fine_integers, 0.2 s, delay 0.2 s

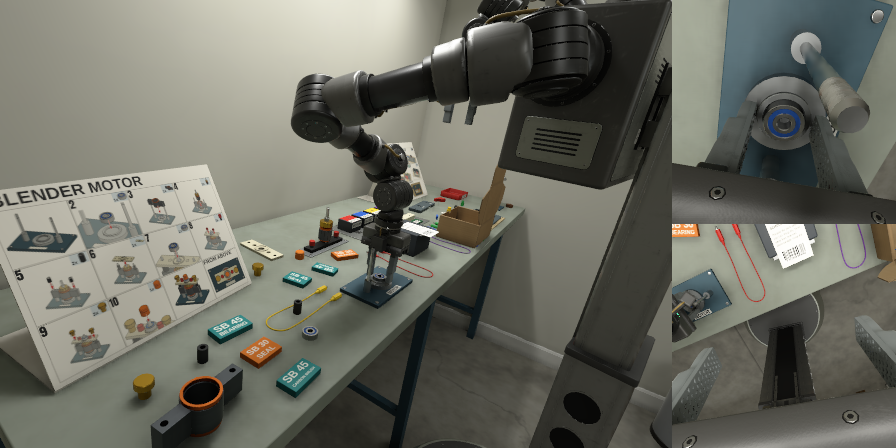R 376 -94 429, 0 0 -100, 0 -100 0, 110. L 351 181 37, 0 0 -100, -98 -18 0, 45. Base. Camera -152 878 447, 66 -68 -32, -68 -72 11
37568,-9391,42930,-31414,13,9,11000,35096,18123,3690,24121,-20112,-5,4497,0,0,0

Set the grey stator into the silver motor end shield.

37554,-9386,42921,-31412,13,9,11000,34670,19725,6117,24120,-20114,-5,8197,-1,0,-5
